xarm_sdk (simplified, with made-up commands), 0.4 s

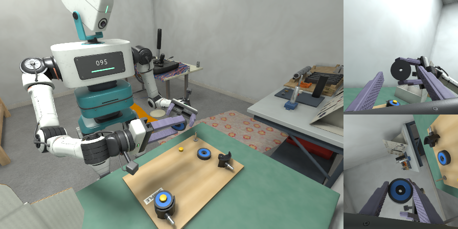R 558 107 1022, 0 99 -11, -46 -10 -88, 58. L 513 156 1014, 71 -64 29, -70 -59 40, 84. Camera 937 -164 1340, -72 48 -51, 57 82 -3
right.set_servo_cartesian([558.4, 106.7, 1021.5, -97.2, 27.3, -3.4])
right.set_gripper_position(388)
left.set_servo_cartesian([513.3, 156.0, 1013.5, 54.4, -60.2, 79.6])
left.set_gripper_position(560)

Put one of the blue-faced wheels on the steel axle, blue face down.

right.set_servo_cartesian([558.6, 106.5, 1021.6, -97.2, 27.3, -3.4])
right.set_gripper_position(291)
left.set_servo_cartesian([543.5, 130.1, 1026.6, 55.4, -60.2, 78.3])
left.set_gripper_position(540)
